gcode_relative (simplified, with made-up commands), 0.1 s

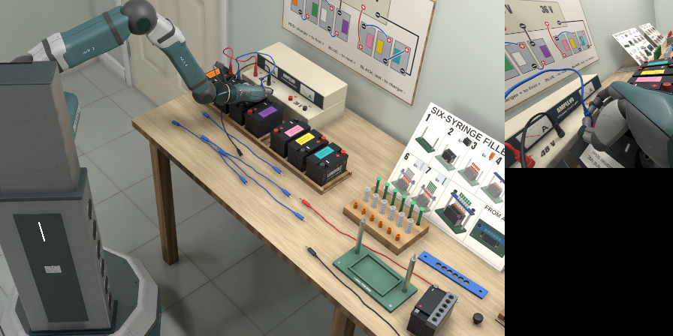R 346 -666 895, 78 -45 -44, -48 -87 5, 1, tips 18 35 106, 19 56 108, 6 46 63. Base. Camera -1459 -512 2226, 73 -5 -68, -5 -100 2

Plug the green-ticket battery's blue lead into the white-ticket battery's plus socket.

G91 G1 X-0.9 Y0.3 Z-2.9 A-0.2 B0.7 C0.0 S0.0
M100 (thumb) -0.3 1.1 -2.0
M100 (index) 0.4 -2.0 -2.0
